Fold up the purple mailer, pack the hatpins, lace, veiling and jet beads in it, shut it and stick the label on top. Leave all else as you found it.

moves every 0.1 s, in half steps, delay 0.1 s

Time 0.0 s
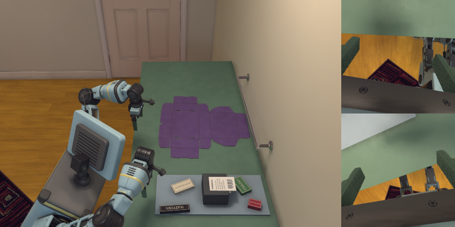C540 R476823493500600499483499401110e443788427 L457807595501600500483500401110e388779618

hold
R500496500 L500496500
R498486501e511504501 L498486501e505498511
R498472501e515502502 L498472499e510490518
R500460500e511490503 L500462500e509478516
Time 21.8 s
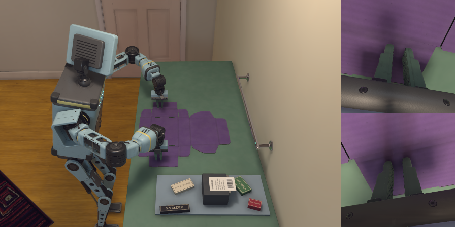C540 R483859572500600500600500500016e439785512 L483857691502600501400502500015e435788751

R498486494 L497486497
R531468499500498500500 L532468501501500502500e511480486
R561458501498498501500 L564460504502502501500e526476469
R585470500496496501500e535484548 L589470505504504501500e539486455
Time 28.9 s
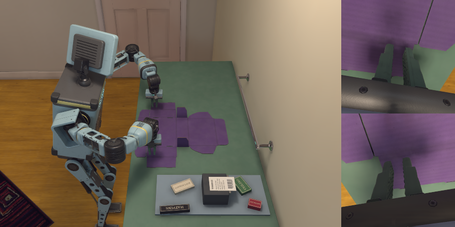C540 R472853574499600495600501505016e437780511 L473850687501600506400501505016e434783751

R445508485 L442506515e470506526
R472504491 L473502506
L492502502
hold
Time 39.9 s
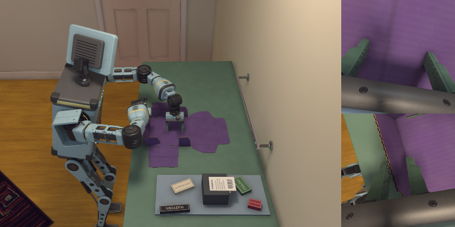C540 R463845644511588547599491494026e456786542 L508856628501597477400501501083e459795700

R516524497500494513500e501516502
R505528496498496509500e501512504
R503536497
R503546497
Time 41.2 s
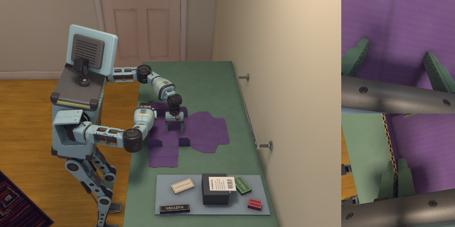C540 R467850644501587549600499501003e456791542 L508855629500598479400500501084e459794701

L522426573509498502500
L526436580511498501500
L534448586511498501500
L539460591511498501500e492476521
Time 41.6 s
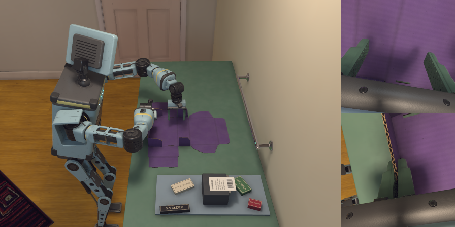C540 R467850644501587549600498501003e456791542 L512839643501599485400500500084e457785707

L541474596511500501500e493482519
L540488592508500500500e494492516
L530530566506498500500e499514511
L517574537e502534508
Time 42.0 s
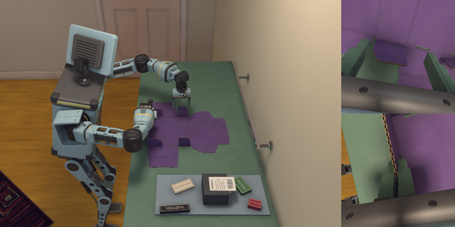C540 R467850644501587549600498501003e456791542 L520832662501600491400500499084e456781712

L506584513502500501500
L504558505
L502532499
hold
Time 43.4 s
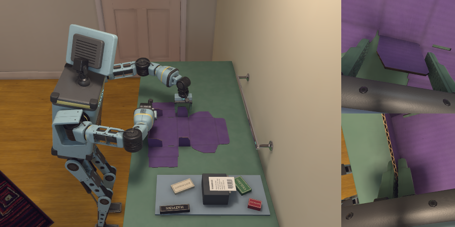C540 R467850644501587549600499501003e456791542 L522847667500600493400500498084e457789713

L484528496
L480508497
L485496498
L489492499
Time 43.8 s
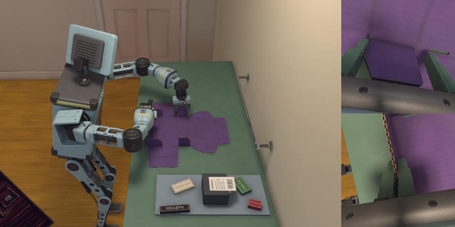C540 R467850644501587549600499501003e456791542 L519851666501600493400501498086e456790715

L487488500
L485482498
L480478497
L476476497
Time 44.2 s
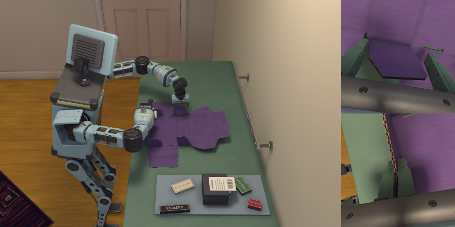C540 R467850644500587549600499501003e456791542 L518847666502600493400502498086e455788718

L470476498e492478517
L466478498
L462480497
L458484498
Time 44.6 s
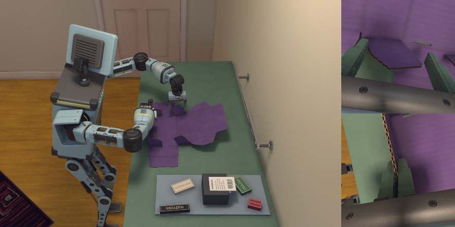C540 R466850644500587549600500502004e456791542 L512841666503600493400503498086e453784722

L456488499
L452494500
L451498498500500506500
L453502497
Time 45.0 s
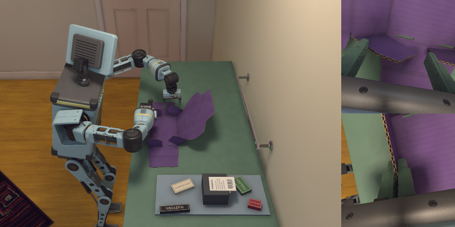C540 R466850644500587549600499502003e456791542 L504837666503600493400503498085e450781727

L456508499e489494520
L456512500e491494517
L460516499
L464518498
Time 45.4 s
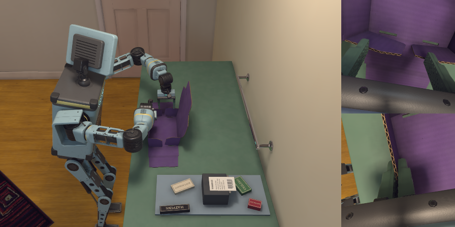C540 R466850644500587549600499502003e456791542 L495838666503600494400502498085e448780732

L473520500499500504500
L482520501
L485526500
L485530500
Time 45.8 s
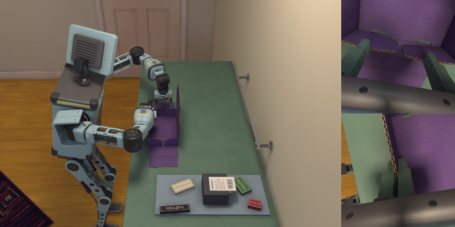C540 R466850644500587549600499502004e456791542 L491839666503600493400503498082e446780735

hold
hold
hold
R503514497496506501519
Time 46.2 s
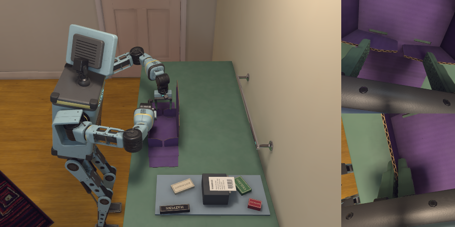C540 R466850644500587549600499502004e456791542 L491839666502600493400502498081e446780735

R502500499494508502500
R501466504496512501500 L494528500501500504500
R502446499495516504500
R501442498493520506500
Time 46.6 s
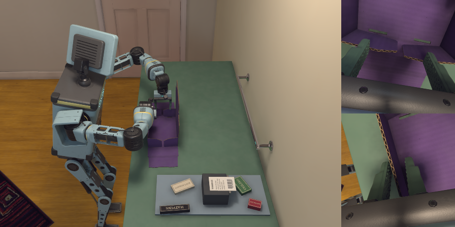C540 R466846644502589546600500495023e457789543 L490839666502600493400502498082e446780735

R504448493493522506478e495454504
R514464462493526506500e487462479
R525486428492530507500e479476452
R530494412490532507500
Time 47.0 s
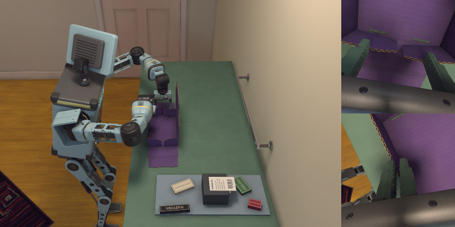C540 R468837638506591541597504477000e455780542 L490839666502600493400502498082e446780735

R531494409490532507500
R532496411490532507500
R530496412490534509500
R530496412488534510500e471486452
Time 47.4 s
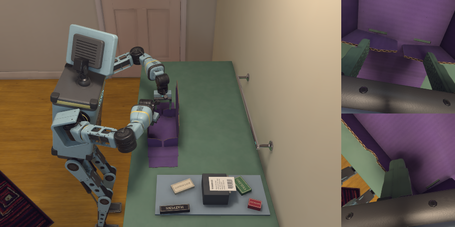C540 R474835619510594532589507454000e450778529 L490839666502600493400502498082e446780735

R531496409488532508500e470486457
R530500410490532507500e471492459
R530504410490534507500
R531512407490534507500
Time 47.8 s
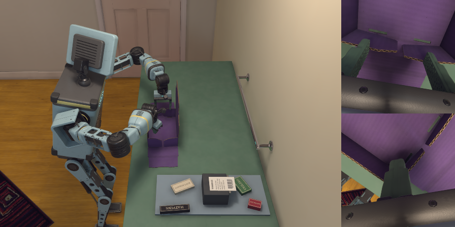C540 R480835600510597522574507434000e443776519 L490839666502600493400502498082e446780735

R531514407490532507500
R529520408488532508500
R531520407488534508500e479502477
R529522408490534507500e479502479
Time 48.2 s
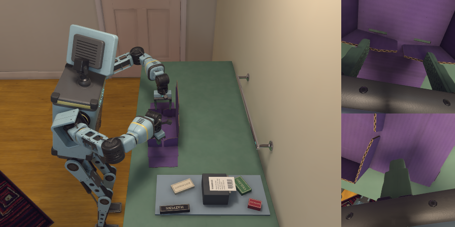C540 R486838580509599512556505417000e437778511 L490839666502600493400502498082e447780735

R529520408490532507500e482506480
R528526410490532509500e487510483
R527528417490534507500
R520542440490534507500
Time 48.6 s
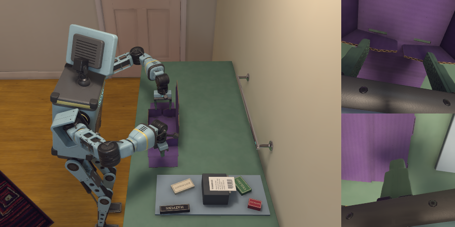C540 R492842560505600503533501406000e433779507 L490839666502600493400502498082e446780735

R510556464490532507500
R506554484491526505500
R503542495493518504500
R501524502
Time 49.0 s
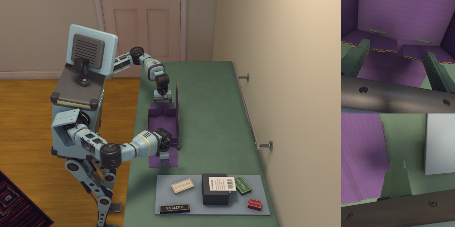C540 R493853553501600496512495401000e434783507 L490839666502600493400502498082e446780735

hold
R502502499500500500500
hold
R502504499
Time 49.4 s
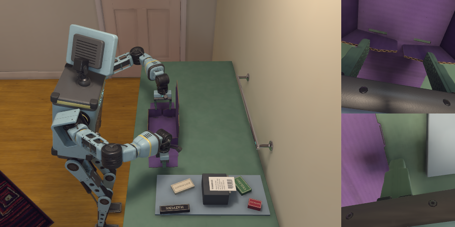C540 R493855553500600495510495401000e436784508 L490839666502600493400502498082e446780735

R499516498
R499530498
R498530501
R500522506
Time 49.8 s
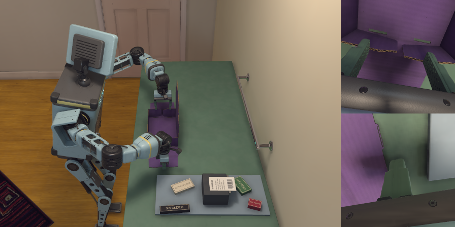C540 R493859553499600495510495401000e436785508 L490839666502600493400502498082e446780735

R501510510
R502504514e507494508
R501502516
R501502516
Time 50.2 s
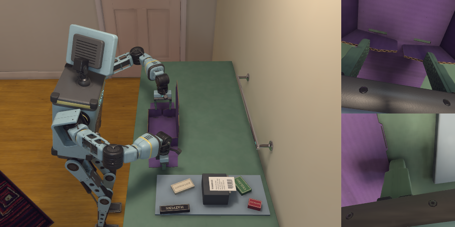C540 R493860555500600495510495401000e437786509 L490839666502600493400502498082e446780735

hold
hold
hold
R502498508500498485500
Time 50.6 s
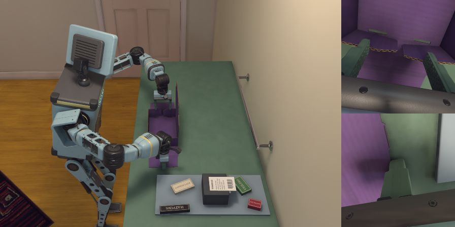C540 R493860555500600494510494401000e437785510 L490839665502600494400502498082e446780735

R502492506498500471500
R500488506496512472500
R500486508498524480500
R500480508506518484500
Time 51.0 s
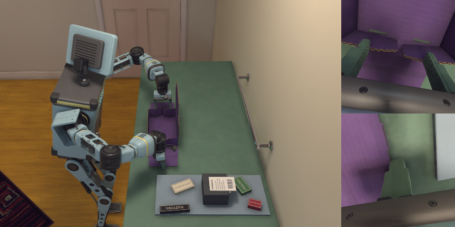C540 R492859555515598490503489401000e434785507 L490839665502600494400502498082e446780735

R503470512512506486500
R505462517516498489500
R507458523518496490500e481486487
R507460531522494489500
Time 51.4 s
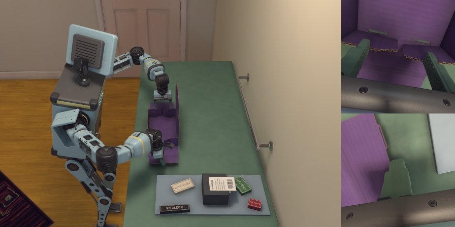C540 R493852557524597496497497400000e430784503 L490839665502600494400502498082e446780735

R504464536528494490500
R504472543532496488500
R505480544534498488500
R504494547533498486500
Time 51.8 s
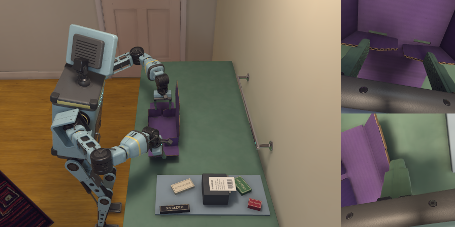C540 R494845564532593515500516401000e425783499 L490839665502600494400502498082e446780735

R503506545530500483500
R501514539523502481500
R501522531517506480500
R499528525507506481500
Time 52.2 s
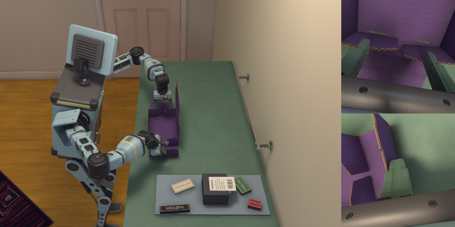C540 R494846572544584532503534406000e421788496 L490839665502600493400502498082e446780735

R499526523499506482500
R499502525
R500476529
R503462537e524476518
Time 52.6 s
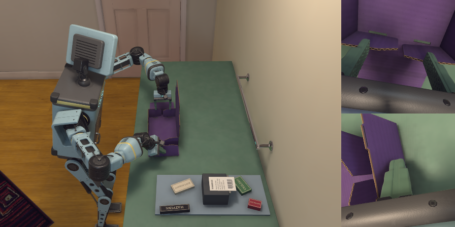C540 R493848576553579531503535406000e422791496 L490839665502600493400502498082e446780735

R501464539498500501540
R503478524498500501540
R502490508500500500540
R503494512
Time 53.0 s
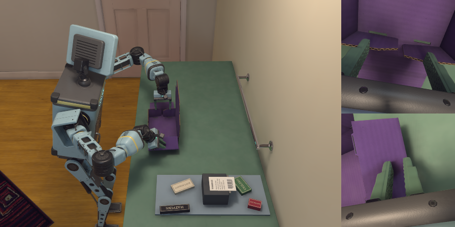C540 R493842582553579530503534406024e426787499 L490839665502600493400502498082e446780735

R502492527
R503494539
R502498541
R502502543
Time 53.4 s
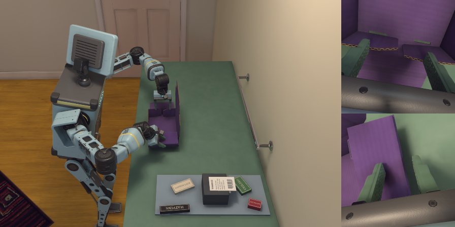C540 R493840588553579531503535406042e429786502 L490839665502600493400502498082e446780735

R502506548
R505510551e536496537
R506516548498500501500e537496541
R508522535487500500500
